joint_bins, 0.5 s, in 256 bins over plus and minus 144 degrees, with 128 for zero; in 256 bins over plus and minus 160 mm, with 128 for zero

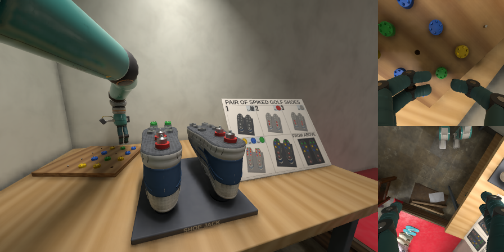R joints 106 60 -48 105 110 -115 -14, 412 -151 347, 0 0 -100, 1 100 0, 126, tips 0 -75 146, 12 74 147, -12 74 147. L joints 89 56 129 46 80 78 0, 355 738 50, -1 -1 -100, 13 99 -1, 27, tips 0 23 130, 12 -22 131, -12 -21 131. Torso joints 456. Base. Head 46 11. Camera 171 67 255, 68 70 -19, 72 -70 0

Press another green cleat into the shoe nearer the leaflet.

128 128 128 128 128 128 128 255 128 128 128 128 128 128 128 128 128 125 127 127 127 132 129 128 55 128 128 128 128 128 128 128 128 128 129 128 128 128 128 128
